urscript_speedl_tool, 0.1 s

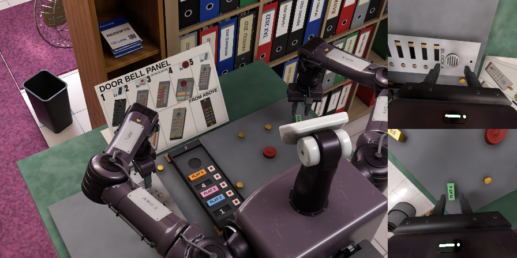R 368 1361 1214, -1 100 0, -100 -1 0, 33. L -159 1349 934, 0 100 0, -51 0 86, 60. Base. Camera 1441, 0 77 64, 100 0 0

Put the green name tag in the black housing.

speedl(in_tool([-0.012, -0.009, 0.000, 0.00, 0.00, 0.00]), a=5) # right
rq_move(179) # right
speedl(in_tool([0.000, 0.000, 0.000, 0.00, 0.00, 0.00]), a=5) # left
rq_move(116) # left
set_base([0.000, 0.000, 0.00])
